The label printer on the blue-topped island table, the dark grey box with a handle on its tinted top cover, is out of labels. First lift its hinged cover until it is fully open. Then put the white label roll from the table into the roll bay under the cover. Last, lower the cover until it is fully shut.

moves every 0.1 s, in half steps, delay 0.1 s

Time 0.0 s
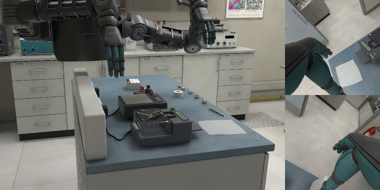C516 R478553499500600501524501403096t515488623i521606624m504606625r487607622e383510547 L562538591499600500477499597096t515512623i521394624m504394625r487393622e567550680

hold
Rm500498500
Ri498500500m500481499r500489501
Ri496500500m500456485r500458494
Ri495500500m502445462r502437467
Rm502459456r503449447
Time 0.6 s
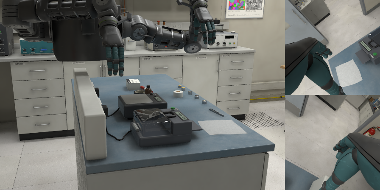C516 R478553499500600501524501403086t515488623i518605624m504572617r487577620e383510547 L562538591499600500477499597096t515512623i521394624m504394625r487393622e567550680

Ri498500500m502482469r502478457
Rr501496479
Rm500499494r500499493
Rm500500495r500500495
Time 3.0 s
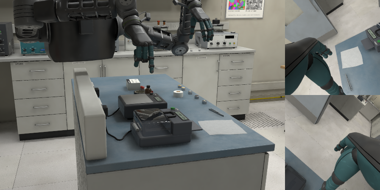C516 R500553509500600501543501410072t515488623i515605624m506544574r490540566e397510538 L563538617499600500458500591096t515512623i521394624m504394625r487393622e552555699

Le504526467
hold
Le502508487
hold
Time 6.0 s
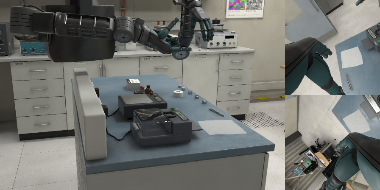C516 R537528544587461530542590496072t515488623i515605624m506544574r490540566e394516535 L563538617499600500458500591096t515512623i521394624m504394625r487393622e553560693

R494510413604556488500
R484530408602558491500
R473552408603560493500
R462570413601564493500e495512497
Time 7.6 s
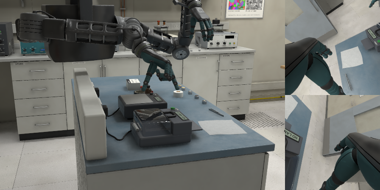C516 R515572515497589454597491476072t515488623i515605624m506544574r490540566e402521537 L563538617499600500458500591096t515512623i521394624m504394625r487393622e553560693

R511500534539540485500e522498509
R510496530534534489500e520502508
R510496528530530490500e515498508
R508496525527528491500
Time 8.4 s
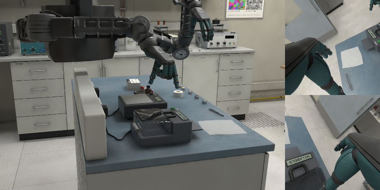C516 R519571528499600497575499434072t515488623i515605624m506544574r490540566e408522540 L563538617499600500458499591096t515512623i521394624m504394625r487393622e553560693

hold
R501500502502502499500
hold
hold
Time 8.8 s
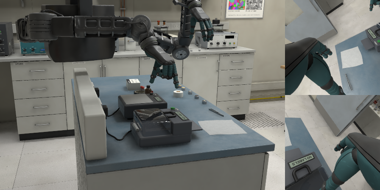C516 R519571529500600500573500431072t515488623i515605624m506544574r490540566e409521541 L563538617499600500458500591096t515512623i521394624m504394625r487393622e553560693

Rt500501500i500499500 L499502498t500499500i500501500m500501500r500501500
R501502502500498500500t500512501i500489501 L496508487500506500500t500496501i500505501m500505500r500505500e499496511
R504504505t500512501i500488501 L493518473497512499500i500506501e498492518
R506504506500498500500t500513499i500485495 L489528455495520497500t500493501i500506501m500505500r500505500e498496511
R507506508500496500500t500511493i500486487 L484536440493526498500t500497501i500501500m500501500r500505500e499502503
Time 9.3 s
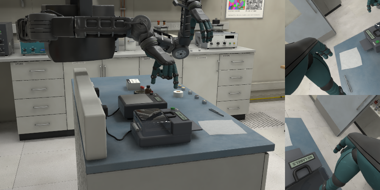C516 R519571530500600501573500432057t515497624i516596625m506544574r490540566e409521541 L563540614500600500462500592096t515509624i521399625m504398625r488397622e553559694

R508508510498494501500t500513486i500486484 L483542432493532498500t500489502i500505501m500503500
R509510514498494501500t501511484i501489488 L485544429493534498500t500499500i500501500m500503500r500502500
R511510515500494500500t501512489i501490495 L485542429491534499500t500490501i500505501e504504482
R511510515500494500500t501512495i501491499 L487540429491536499500t500481501i500510501m500506500e508500478
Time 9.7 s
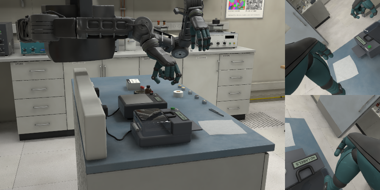C516 R521573532500600500576500435032t516513612i516577609m506544574r490540566e411522542 L559548600500600495482505598083t515501626i521404626m504401625r488402622e553559694

R514512516500492500500t501510498i501495499 L488538428489536499500t500498500i500501500m500502500
R515514518500490500500t501509499i501495499 L492538431489534499500t500510498i500495499m500499500
R515518518500490500500t500498499i501498499 L492536433492534501500
R514520516500490500500t500502498i501492497m500500498r500500498 L494534432492536501500
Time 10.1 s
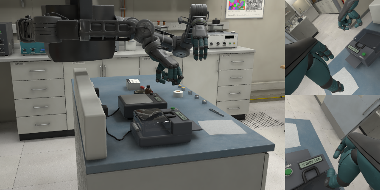C516 R524576536500600500579500439015t517526606i517569607m506544574r490540566e413524543 L557556585499599489508511599076t515496626i521406626m504404625r488402622e555557690

R514526510500488500500t500499500i500498500m500500501r501500500 L496534432490536501500
R511530507500488500500t500502500m500500501r500500501 L498534431491534503500
R509532503500488500500t500501501i499501502m500500501r500500501e505538503 L497532429492534503500
R509532501500488500500t501507498i501493498m500500498r500500498 L499530429492536503500
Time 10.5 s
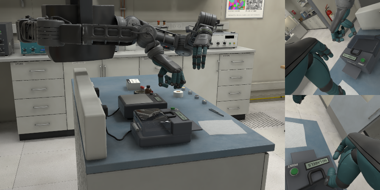C516 R527581538499600500584500446013t517526606i518565607m506543574r490540566e415527544 L556563570494598484533517593087t515504624i521403626m504402625r488402622e558556680

R506532500500488500500t501502500i500500501m500501500r500500499 L501530428492536503500
R506530498500490500500t501505499i501496499m500500499r500500499 L501530428493534504500
R506530498500490500500t500498501i500503501m500500501r500500501 L502530425493534504500
R506528500500492500500i499502500m500500501 L502530425495534504500
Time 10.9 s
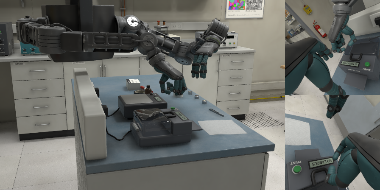C516 R528587538499600500588501453008t518530605i518563607m506544573r490540565e415533544 L555569555486597481555524580087t515504624i521403626m504402625r488402622e556564660

R506526498499492498500i499503501 L503536427495536504500
R503522497499494498500 L502544430495536504500
R504518499500494500500 L497556435496534506500
R504518499500494500500 L494566445496534506500e467472410
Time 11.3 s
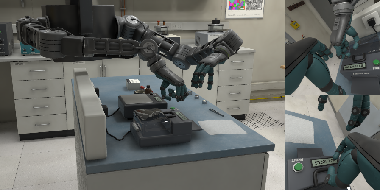C516 R529593538500600499591500458010t518529606i517565608m506544574r490540566e416537545 L555578538476595481574530560087t515504624i521402626m504402625r488402622e549563633

R504516499 L495574460496530506500
R502512499500498500500 L495574472497526503500
R503508501 L493562485499516503500
R500506500 L494544494
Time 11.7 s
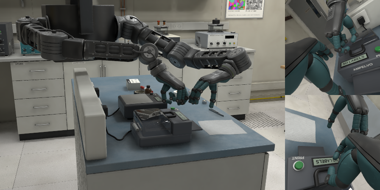C516 R530596538500600500592500461011t518529606i517565608m506544574r490540566e416539545 L553591530469594484583535543087t515504624i521402626m504402625r488402622e544558620

R500504500 L498524501
hold
L502500499
hold
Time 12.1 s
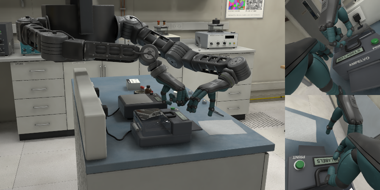C516 R530597538500600500592500461011t518529606i517565608m506544574r490540566e417539546 L552597529468593484584535541087t515504624i521402626m504402625r488402622e542558617

hold
R498512501 L491510499
R496524501 L485522499
R494534502 L484534501
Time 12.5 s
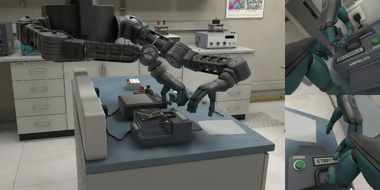C516 R530597538500600499592500461011t518529606i517565608m506544574r490540566e416540546 L552597529468594484584535541087t515504624i521402626m504402625r488402622e542559618

R496534501 L486538503
R500528500e499526504 L491534503
R500522500e497526505 L494526506
R498518501 L494518508
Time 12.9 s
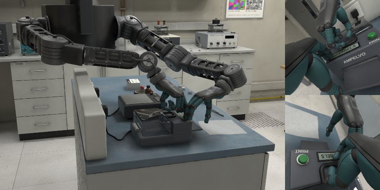C516 R529604538500600500592500461011t518529606i517565608m506544574r490540566e416544546 L549605529468594484584535542087t515504624i521402626m504402625r488402622e541563619

R498516501 L493520511
L492520509i500501500m501503501
R497512503
Li501503500m501505501
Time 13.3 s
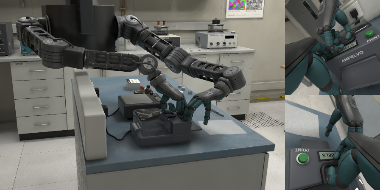C516 R529606538500600500592500461011t517528606i517565608m506544574r490540566e416546547 L548606530467593483583537541089t515504624i520401625m503399624r488402622e541565621

Rt500501501 Lm501506501
Rt500501500 Lm501507502
Li500504501m500508502
Rt501502500 Lm500509502
Rt501502499 Lm500510502
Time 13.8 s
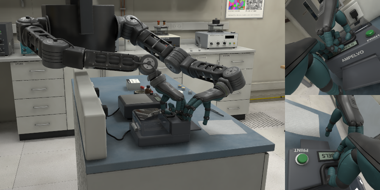C516 R529606538499600500592501461012t517528607i517565608m506544574r490540566e416546547 L548606530466593482583538541089t515504624i521401625m505399625r488402622e541565621

Rt501503499 Li500505501
L499516504m499511502
Lm499511502
Rt501504498 Li500505501m499512501
Lm499513501
hold
Rt501505498 Li499504501m498513501
Lm498514501
Rt501505497
Rt501506497
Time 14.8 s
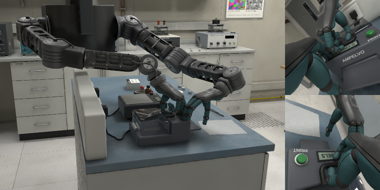C516 R529606538499600500592501461012t517527607i517565608m506544574r490540566e416546547 L548606530466592482583538540087t515504624i521403626m504401625r488402622e541565621

Lm499514501
Lm499514501
Rt501506497 Li499503501m499515501
hold
Li499502501
Rt501507497
Li500502500m500515501
Rt501507496
hold
Li500501500
hold
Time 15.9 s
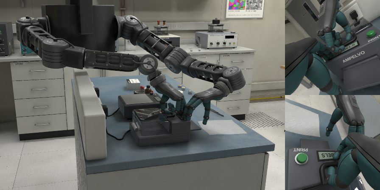C516 R529606538499600500592501461011t518529607i517565608m506544574r490540566e416546547 L548605530466592482583538540086t515504624i521404626m503403625r488402622e541565621

hold
Li499500499
hold
Lm500513501
Rt500506497 Li500499500
R500508500
hold
Lm500512501
hold
Rt499506497
hold
hold
hold
Lm499511501
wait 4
Lm500510502
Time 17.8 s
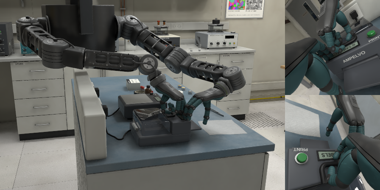C516 R529606538499600500592501460010t518529606i517565608m506544574r490540566e416546547 L548605530466592482583538540086t515504624i521403625m504403625r488402622e541565621

hold
hold
hold
Lm499511501
Rt499505497
hold
hold
hold
hold
hold
hold
hold
Rt500505498 Lm500510501
hold
hold
hold
hold
hold
Rt499504498
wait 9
Rt500504498
hold
hold
hold
hold
hold
Rt499504498
hold
hold
hold
hold
hold
hold
Lm500511500
hold
hold
Lm500511501
Li501499500
Lm500511502
hold
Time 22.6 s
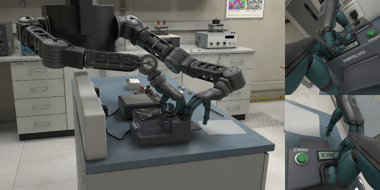C516 R529606538499600500592501461010t517529606i517565608m506544574r490540566e416546547 L548605530466592482583538541087t515504624i521402625m504402625r488402622e541565621

Li500500501
hold
Li500501500
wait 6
R497502505
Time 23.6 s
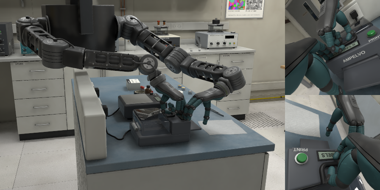C516 R529606538499600500592501460010t517529606i517565608m506544574r490540566e416546547 L548605530466592482583538541087t515504624i521402625m504402625r488402622e541565621

R495498510
R496502508t500503498
R497506505
R499508503t502502499 Lm498512502
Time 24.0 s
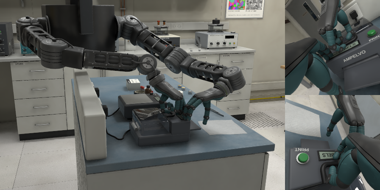C516 R528606539499600500592500461009t516530605i517565608m506544574r490540566e415546546 L548605530466592482583538540087t515504624i521402625m505402625r488402622e541565621

Rt502501500
hold
hold
Rt502500501 Lm497513501
hold
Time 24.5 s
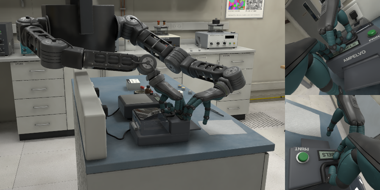C516 R528606539500600500592500461009t517531605i517565608m506544574r490540566e415546546 L548605530466592482583538540087t515504624i521402625m505401626r488402622e541565621

hold
Rt501500500
hold
Lm499514500
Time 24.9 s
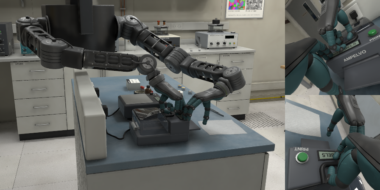C516 R528606539499600500592501461010t518529607i517565608m506544574r490540566e415546546 L548605530466592482583538540088t515504624i521402625m504401626r488402622e541565621

hold
Lm499515500
Li499500500
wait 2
Rt500501499 Lm500515501
hold
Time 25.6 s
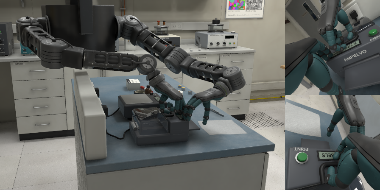C516 R528606539499600500592501461011t518528607i517565608m506544574r490540566e415546546 L548605530466592482583538540087t515504624i521402625m503402625r488402622e541565621

hold
hold
Rt500502498 Lm500515501
hold
hold
Lm500515501
Rt500503498
hold
Lm500515501
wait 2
R500506500t499503498 Lm500515501
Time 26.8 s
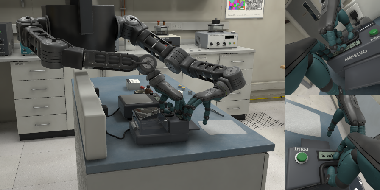C516 R528606540499600500592501461011t518528607i517565608m506544574r490540566e415546546 L548605530466592482583538540087t515504624i521402625m504403625r488402622e541565621

hold
Rt499504498
hold
hold
Lm500513501
hold
hold
Lm499512502
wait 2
Rt499505497
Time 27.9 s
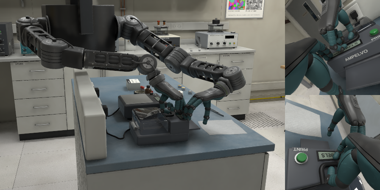C516 R529606540499600500592501461011t518528607i517565608m506544574r490540566e415546546 L548605530466592482583538540086t515504624i521402625m505403626r488402622e541565621

Lm499512501
hold
hold
Lm499511501
L497522503506500494500
hold
Rt500505498
Lm499510501
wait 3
Lm499510501
hold
L499520504
Lm499510501
hold
hold
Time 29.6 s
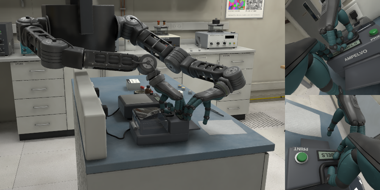C516 R528606540499600500592501460010t518529606i517565608m506544574r490540566e415546546 L548605530466592482583538540087t515504624i521402625m504403625r488402622e541565621

hold
hold
hold
Lm499510502
hold
hold
L497520503
hold
hold
Lm500511501
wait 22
Lm500510501
hold
hold
hold
hold
hold
hold
hold
hold
hold
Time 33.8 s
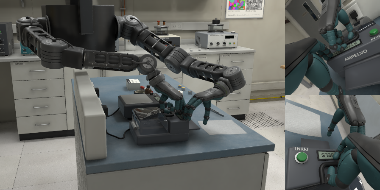C516 R528606540499600500592501461010t518529606i517565608m506544574r490540566e415546546 L548605530466592482583538540087t515504624i521402625m504402626r488402622e541565621

hold
hold
hold
hold
Lm500511502
hold
Rt499506498
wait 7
Lm499512501
hold
Rt500506498
hold
hold
hold
hold
R497494497 L498504501
R495484497 L498488501
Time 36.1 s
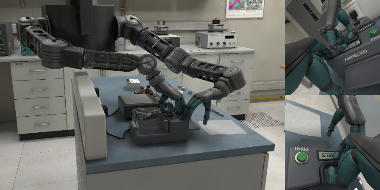C516 R528606540499600500592501461010t518529606i517565608m506544574r490540566e415546546 L548605530466592482583538540087t515504624i521402625m504402625r488402622e541565621

R496480501499504498500 L497484503m500510500
R499486504500508500500t500498501 L496488508
R499494509t500495502 L495494510m501493499
R497498509 L495498510m500490499
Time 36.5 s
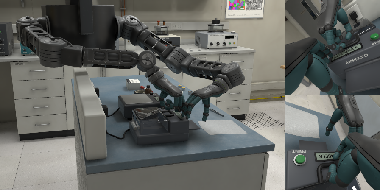C516 R528603540500600500591500458006t517533605i517565608m506544574r490540566e415545545 L547603532468594484584535541082t515504624i521402625m504413626r488402622e542566622

R496500506
R499502503 L499502503m500495500
Rt500499500
hold
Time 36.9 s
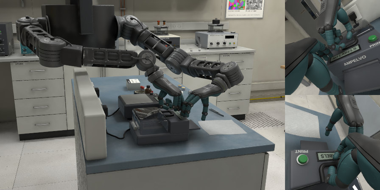C516 R527603541499600500590500457010t517529607i517565608m506544574r490540566e414545545 L547603533469594485584535541087t515504624i521402625m504403625r488402622e542567624

L500500500
hold
R500502500 L500502500
R501506502 L503508501
R499512503500498500500 L503514501
R499514503 L499516503
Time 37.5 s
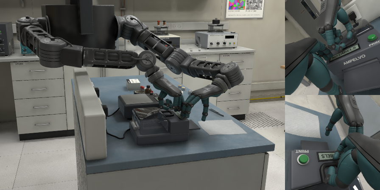C516 R527604542499600500591500458010t517529606i517565608m506544574r490540566e415545545 L547603533469594484584535541087t515504624i521402625m504402625r488402622e542567624

R499514498 L495516504
R500510500 L496516506
R500508500 L496518506m500501500
L496518506
